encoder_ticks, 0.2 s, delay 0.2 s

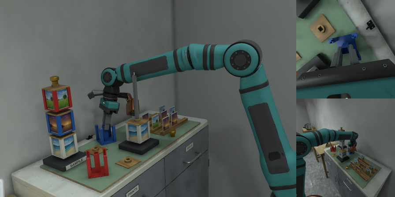R joints 11 13 90 13 68 122, 815 -105 80, 19 17 -97, 68 -73 0, 19. Camera 311 1012 520, 25 -93 -26, -97 -24 -6
2178,2198,3077,2196,2820,3431,19

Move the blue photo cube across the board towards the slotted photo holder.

2181,2192,3054,2195,2851,3430,0
